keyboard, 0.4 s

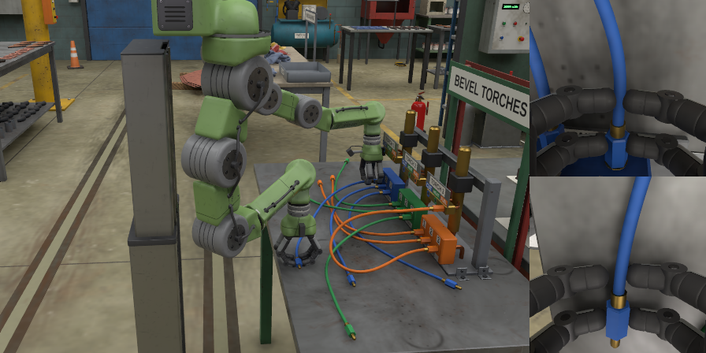R 98 741 1277, 1 100 -4, 99 0 15, 11, tips 18 -13 130, 18 13 130, -18 14 131, -18 -16 131. L 387 702 1775, 4 100 -8, -11 9 99, 3, tips 18 10 129, 18 -9 129, -18 -14 129, -18 13 129. Base. Camera 738, 0 36 93, 100 -1 0

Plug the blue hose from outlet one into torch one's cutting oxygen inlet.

R> x9 thumb 0 4 0 index 0 -4 0 L> x3
